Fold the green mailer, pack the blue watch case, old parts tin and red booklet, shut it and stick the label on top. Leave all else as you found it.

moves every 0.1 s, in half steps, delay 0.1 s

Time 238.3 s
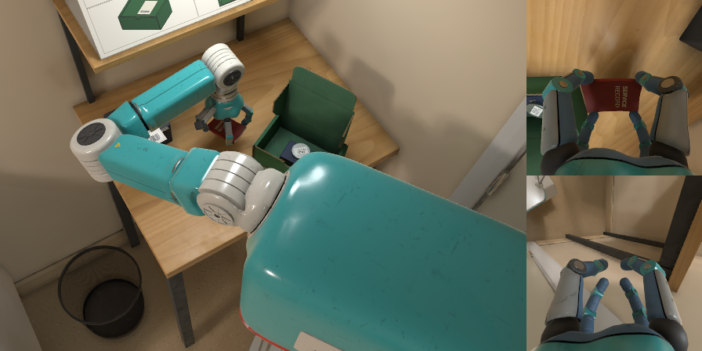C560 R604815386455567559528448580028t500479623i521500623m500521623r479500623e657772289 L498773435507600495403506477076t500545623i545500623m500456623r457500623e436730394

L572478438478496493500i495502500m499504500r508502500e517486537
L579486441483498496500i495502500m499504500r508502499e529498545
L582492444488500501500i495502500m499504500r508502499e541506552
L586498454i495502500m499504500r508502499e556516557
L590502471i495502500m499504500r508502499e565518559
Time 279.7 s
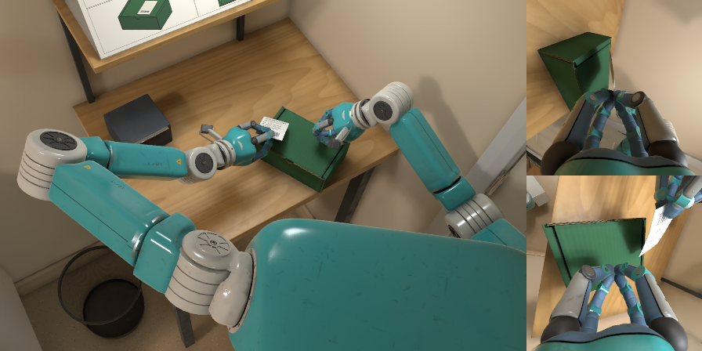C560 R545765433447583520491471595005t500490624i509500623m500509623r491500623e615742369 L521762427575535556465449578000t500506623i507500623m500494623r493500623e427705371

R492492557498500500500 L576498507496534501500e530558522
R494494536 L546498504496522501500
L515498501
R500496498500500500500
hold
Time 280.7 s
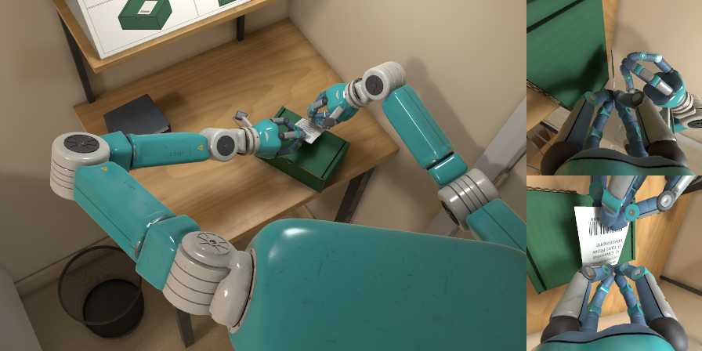C560 R543767442447583518490473596005t500490624i509500623m500509623r491500623e611736372 L535765428584536540481450585000t500506623i507500623m500494623r493500623e432717373

R495520489 L500516500
R496520491 L502508502t500487492i486501492m501518489r516501490
R499520494 L502502500
R499518496
R500510498 L500498498
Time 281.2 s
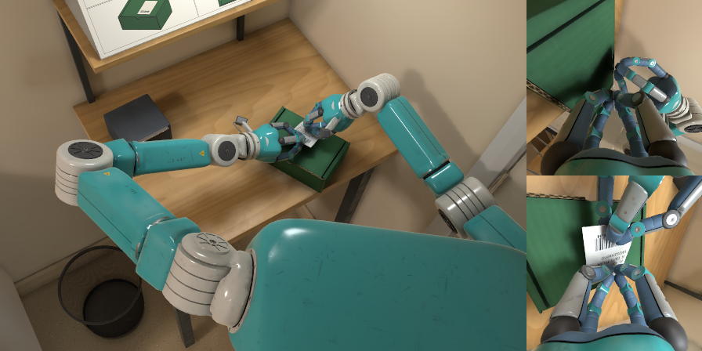C560 R542773440447583517490473596005t500490624i509500623m500509623r491500623e611739370 L535769428584536540481451585000t500506623i507500623m500494623r493500623e433720373

hold
hold
hold
hold
hold
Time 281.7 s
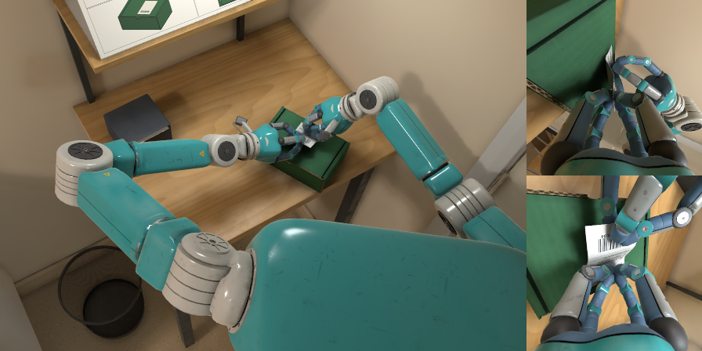C560 R542774440447583517490473596005t500490624i509500623m500509623r491500623e610739370 L535769428584536540481451585000t500506623i507500623m500494623r493500623e433720373

R501496496 L502496498
hold
L500496498
hold
hold
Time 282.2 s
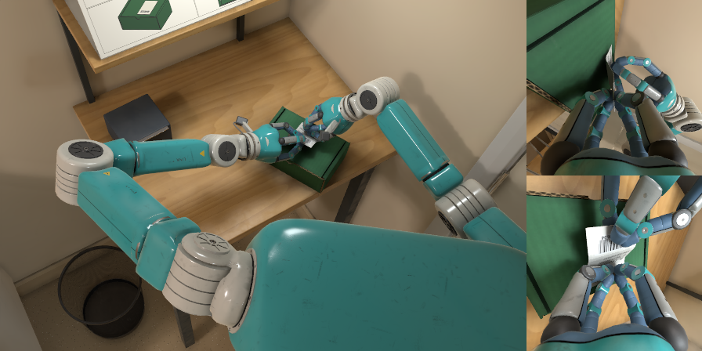C560 R542774439447583517490473596005t500490623i509500623m500509623r491500623e611739370 L535769428584536540480451585000t500506623i507500623m500494623r493500623e433719373

hold
R500500500
hold
R500502498
R500502498t500501500
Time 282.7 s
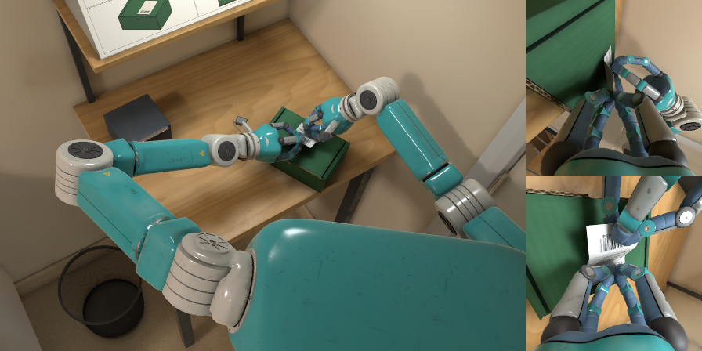C560 R542775440447583517490473596005t500491623i509500623m500509623r491500623e611739370 L535769428584536540480451585000t500506623i507500623m500494624r493500623e433719373

R500504498
hold
hold
Lt500490494i490501494m501514492r513501492
R500502498 Lt500497498i496500498m500505498r504500498
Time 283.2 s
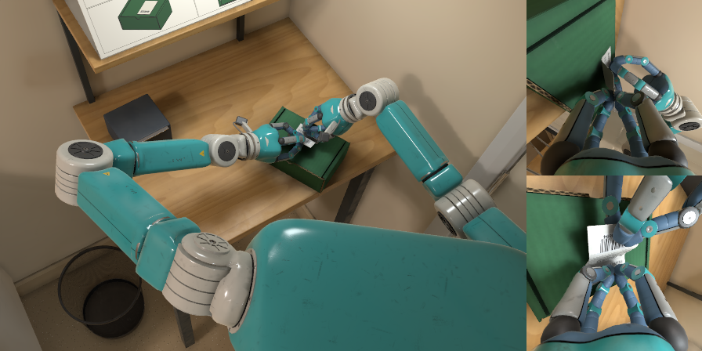C560 R542775439447583517490473596004t500491623i509500623m500509623r491500623e610739370 L535769428584536540480451585000t500506623i507500623m500494624r493500623e433719373

Rr499500500 L499496496t500501500i501500500m500499500r499500500
Lt500502500i502500500m500498500r498500500
Rt500500499r499500500 Lt500503500i503500500m500496500r497500500
R502502498 Lt500504500i504500500m500495500r496500500
Rt500499499 Lt500506500i507500500m500491500r493500500
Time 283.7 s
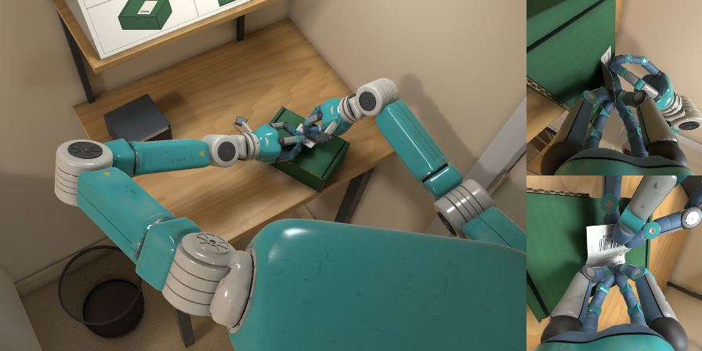C560 R542775439447583517490473596005t500491623i509500623m500509623r492500623e610740370 L535769428584536541480451585004t500510623i510500623m500492623r490500623e433719373

R500502498 Li507500500m500490500r495500500
R500502498r498500501 Li506500500m500490500
Rt500500501 Li504500499m500491500
Rt500501500i496500498m500495498r502500499 Lm500493501
Rt500504498i491500495m500490495r507500496
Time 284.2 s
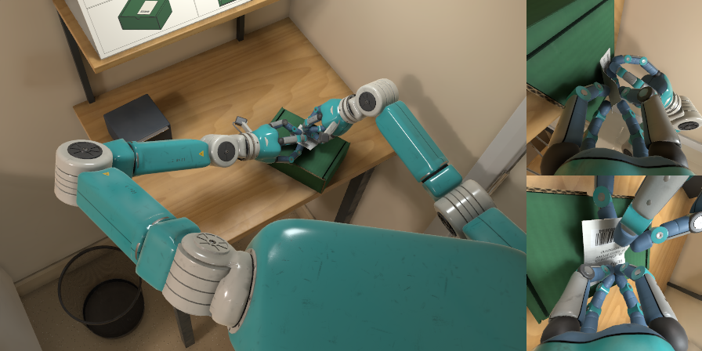C560 R542776439447583517490473596005t500491622i509500623m500509623r492500622e610740370 L535769428584536541480451585018t500515623i518500623m500484622r485500623e433719373

Rt500506496i488500493m500488493r511500494 L499496496i498500501m500496502
Rt500505497i490500494m500490494r509500495 L495494495
Rt500504498i491500495m500491495r508500496 L488494492m500498502
R502502498t500505498m500490495r509500496 L481494488i498500500
Ri490500494m500489494r509500495 L478492486m500502501
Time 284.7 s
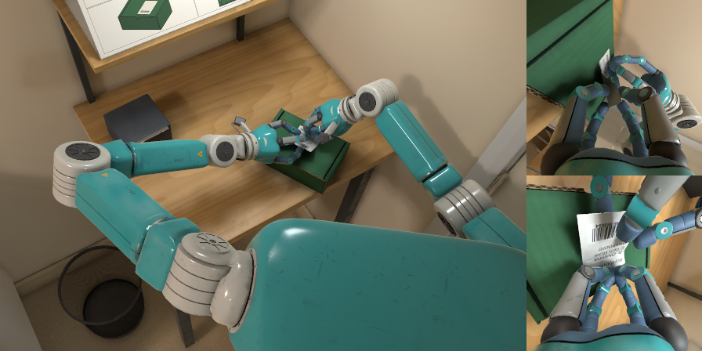C560 R542776439447583517490473596001t500493621i507500622m500507622r494500622e610740370 L532768427584536541480451585023t500515623i517500624m500479625r485500623e431720370

Rt500498501i499500500m500499499r499500500 L478490486m500504500
Rt500502500i495500498m500494497r505500498 L474488485m500504499
Rt500498502i502500501m500502501r498500502 L462482486m500504499
Rr498500501 L448476487500500502500m500503499
Rt500498502m500501500r498500501 L430474506
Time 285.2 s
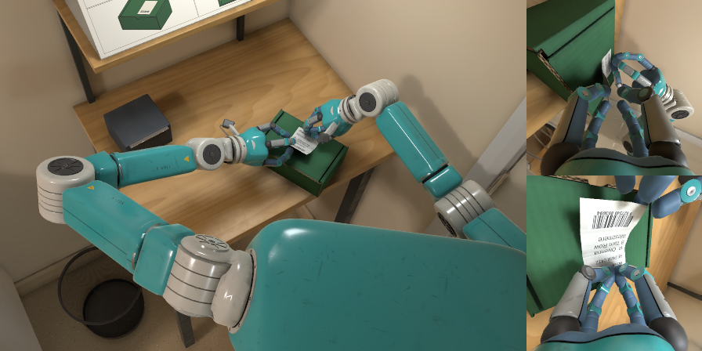C560 R542776439446583518490473596003t500493622i508500623m500509623r493500623e610740370 L525765424584536541480451585018t500515623i516500623m500483624r485500623e423720360

Rt500497502 L416476525
R500504500 L408478535
L414478536
R500502500 L448484524
Rt500496502 L482492510
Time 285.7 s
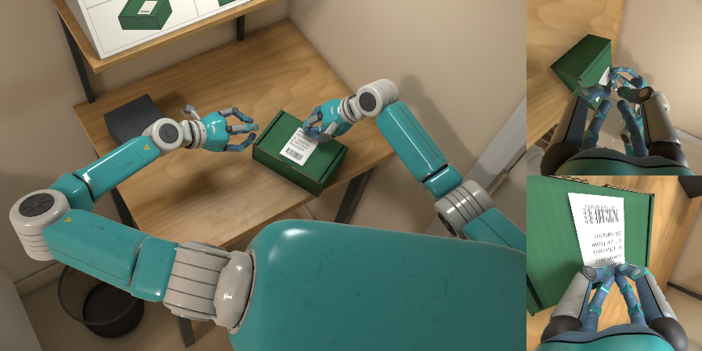C560 R542776439447583518490473596004t500492623i509500623m500510623r492500623e610740370 L503760431584537541481450585017t500515623i516500623m500485624r485500623e419725349

hold
hold
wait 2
L502500500
hold
Rt500496501
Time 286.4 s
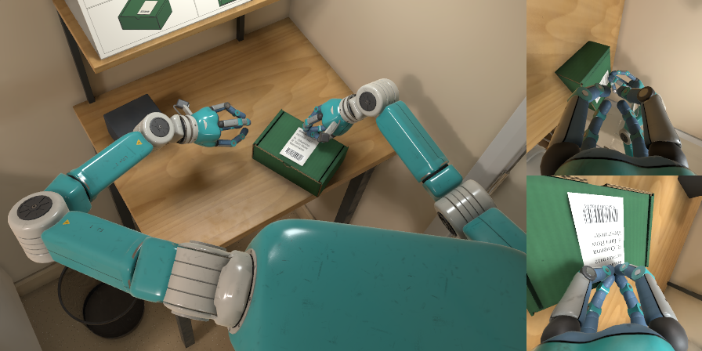C560 R542776439447583518490473596004t500492623i509500623m500510623r492500623e610739370 L502759431584536541481450585017t500515623i516500623m500485624r485500623e419725349

hold
hold
Rt500496502
Rt500491502i504500500m500504500r494500501
R500492498t500481501i513500500m500512500r483500500
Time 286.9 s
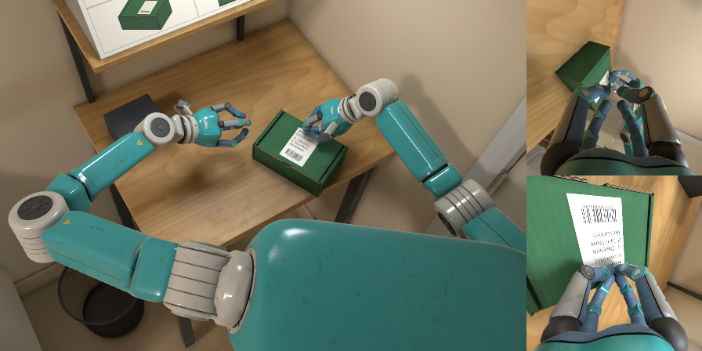C560 R542776440447583518490473596005t500491623i509500623m500510623r492500623e610739370 L502759431584536541481450585017t500515623i516500623m500485624r485500623e419725349

R499484496t500473500i517500500m500516500r475500499
R497482495502500498500t500476499r476500499
R494484493505500497500t500490499r481500499
R492490492505500497500t500504500m500504500
R491494490505500497500t500509501r502500501
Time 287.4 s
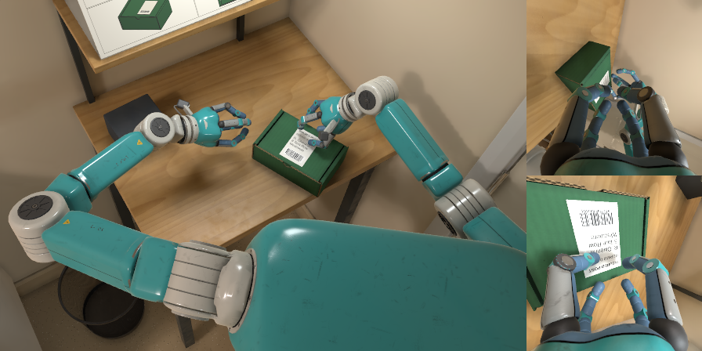C560 R541773439448583519489471595047t500464622i526500623m500525623r466500622e610740370 L502760432584536541481450585017t500515623i516500623m500485624r485500623e419725349

R490496490505500497500r508500502
R490496490507500496500r509500502
R491494490507502496500
R491494490505502497500
R491496490505500497500
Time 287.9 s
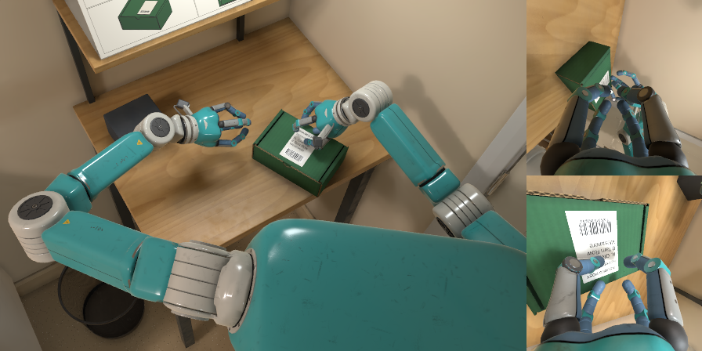C560 R539772436451584525489466594040t500473623i526500623m500526623r472500624e610742368 L502760432584536541481450585017t500515623i516500623m500485624r485500623e419725349

R490496492505500497500
R490496490505500497500
R491496490505500497500
R494504493503500497500
R495510495503502497500
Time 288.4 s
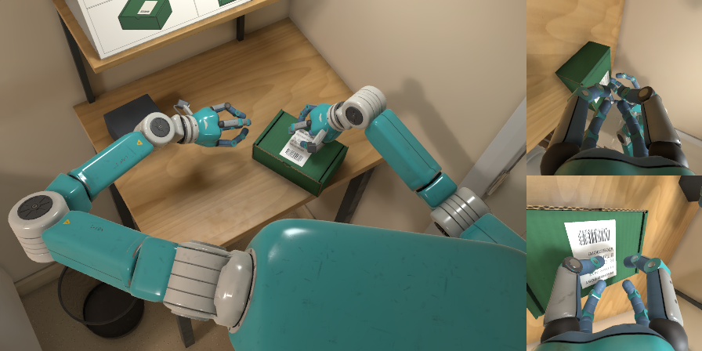C560 R537772434454584528488462592040t500473623i526500623m500526623r473500624e609743367 L502760431584536541481450585017t500515623i516500623m500485624r485500623e419725349

R497516497
R499516496
R502512498
hold
hold
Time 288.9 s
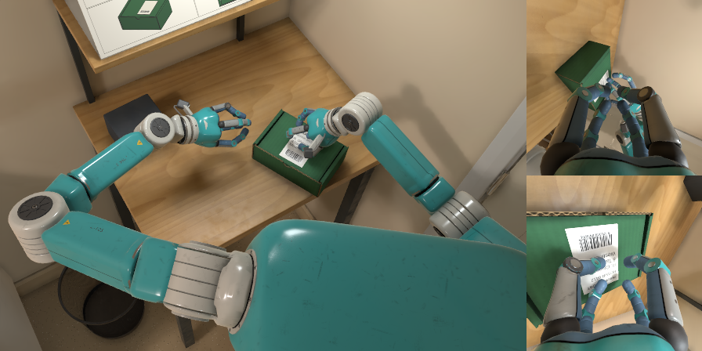C560 R536774434455584530489461591038t500475622i526500623m500526623r476500623e609744366 L503759431584536541481450585017t500515623i516500623m500485624r485500623e419725349

R499498496t500497501r497500501
R496490491r496500501
R490490482t500497501
R487498478t500499500r499500500
R490508484502500500500t500501500
R496514493r501500500
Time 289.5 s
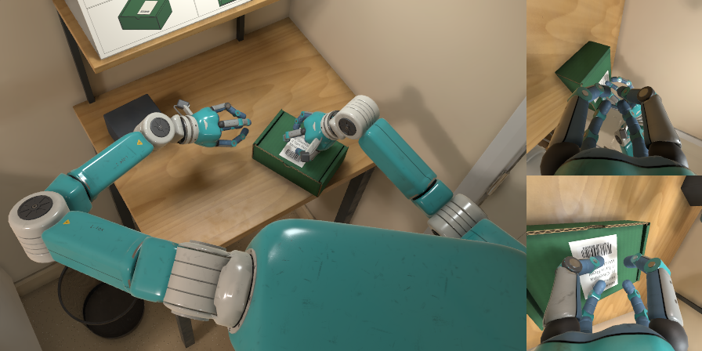C560 R534774430455584530489461591040t500473623i526500623m500526623r473500623e608746365 L502759431584536541481450585017t500515623i516500623m500485624r485500623e419725349

R500512498502500500500
hold
R498498498t500497501r498500501
R495490495r497500501
R488490484t500496501e505496505
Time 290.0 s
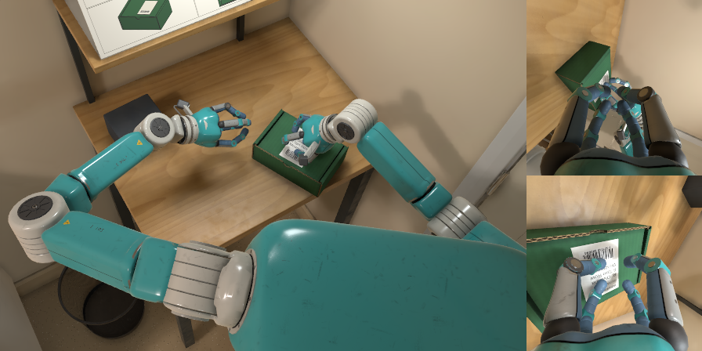C560 R533774430455584531488460591039t500474623i526500623m500526623r474500623e608746364 L502760432584536541481450585017t500515623i516500623m500485624r485500623e419725349

R486496476503500497500t500498500e512498506
R492508483t500501500r499500500e508502500
R496514493t500501500r501500500
R500514498
hold
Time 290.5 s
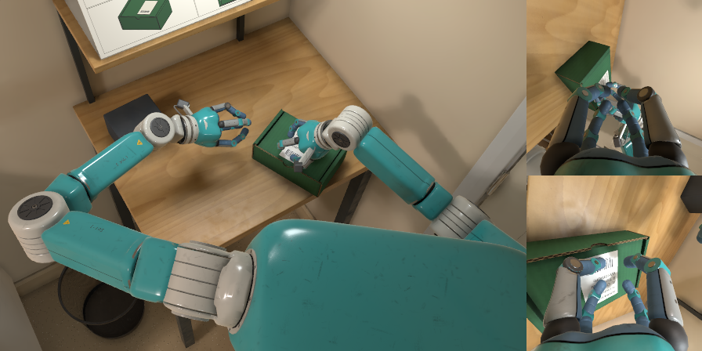C560 R531775426456584532488459590037t500476622i526500623m500526623r475500622e610746365 L503759431584536541481450585017t500515623i516500623m500485624r485500623e419725349

Rr498500501
Rt500496502
R502506502t500491502i504500500m500504500r492500501 L502494498t500504500i503500500m500497500r496500500
R500486502498500500500t500484502i509500500m500509500r486500501 L511470485t500512500i511500500m500488500r488500500
R502460500497500503500t500482502i508500500m500508500r484500501 L519448473t500519500i519500500m500481500r481500500
R500442490t500486501r490500500 L515456476
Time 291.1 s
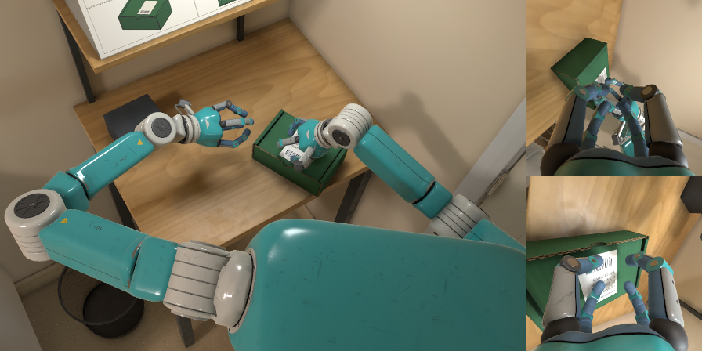C560 R531771426455584531488460591056t500463624i533500623m500533623r465500623e610745366 L505754429584537541481450585037t500526624i524500624m500476624r476500623e417720349

R501440477498500502500t500499500r498500500
R502446454t500505499r502500500
R504452429498500500500r503500500 Lr498500500
R506456417
R505460421
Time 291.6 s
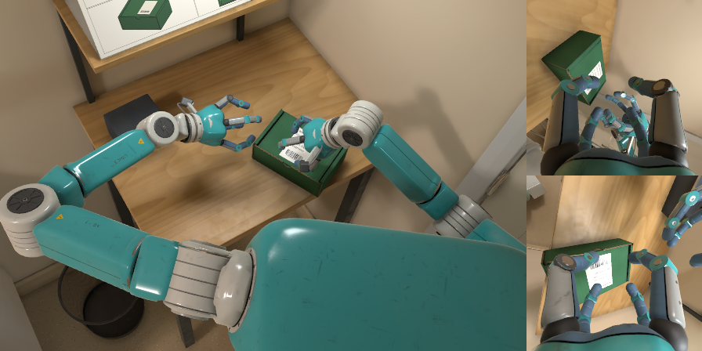C560 R532758412454584530489461591057t500464623i535500623m500535623r464500623e611748364 L505752427584537541481450585056t500535623i535500624m500466624r465500623e417718349

R501476452
R500490484
hold
hold
hold
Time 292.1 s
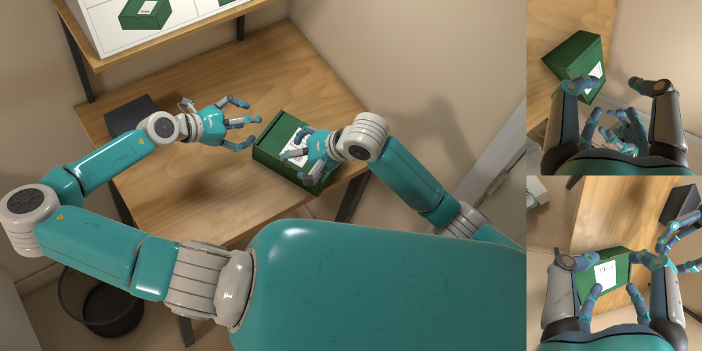C560 R532755406454584530489461592057t500464623i535500623m500535623r464500623e612749363 L505752427584537541481450585056t500535623i535500624m500465624r465500623e417718349

hold
L500496498
hold
hold
hold
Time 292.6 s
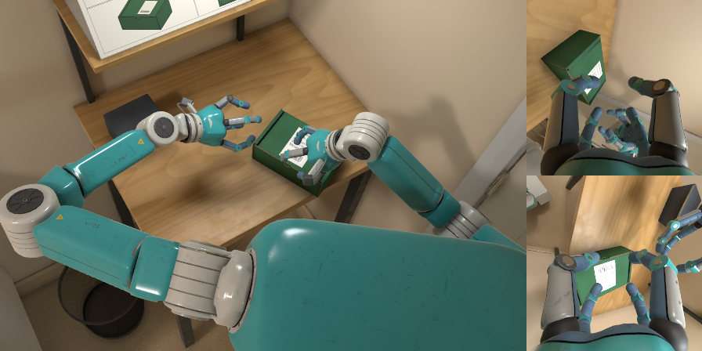C560 R532755406454584530489461592057t500464623i535500623m500535623r464500623e611749363 L505752427584536541481450585056t500535623i535500624m500465624r465500623e417718348

done
